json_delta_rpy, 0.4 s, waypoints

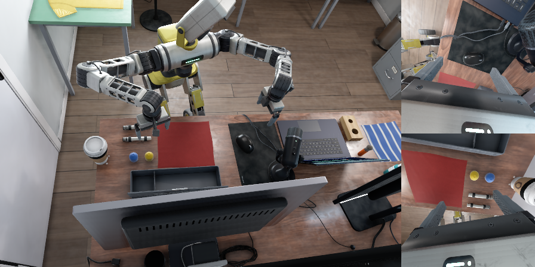R 386 -315 210, 0 0 -100, 0 -100 0, 110. L 495 176 219, 0 0 -100, 98 -18 0, 110. Base. Camera 924 -511 1216, -39 32 -86, 45 88 12

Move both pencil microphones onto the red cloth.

{"right": {"position": {"x": -0.3, "y": 0.9, "z": 0.2}, "rotation": {"roll": -0.1, "pitch": 0.0, "yaw": 0.0}}, "left": {"position": {"x": -0.1, "y": 0.2, "z": 0.1}, "rotation": {"roll": 0.0, "pitch": -0.1, "yaw": 0.6}}, "base": {"forward": -0.1, "left": 0.0, "turn_left": -9.7}}
